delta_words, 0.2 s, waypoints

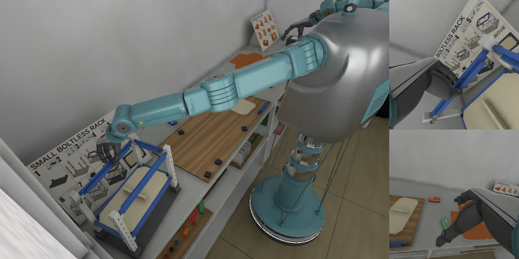R 525 481 1301, -36 92 -17, -47 -2 88, 96, tips 15 -12 123, 21 106 124, 4 106 125. L -330 578 520, -9 97 -22, 90 -1 -44, 10, tips 15 -33 125, 22 -58 126, 4 -58 125. Base. Camera 835, -4 65 76, 100 6 0

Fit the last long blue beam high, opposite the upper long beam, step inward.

R left 1 tipaway 0t500500500 L down 1 tipnear 1 open 12t500509500i500490500m500490500 B500501500
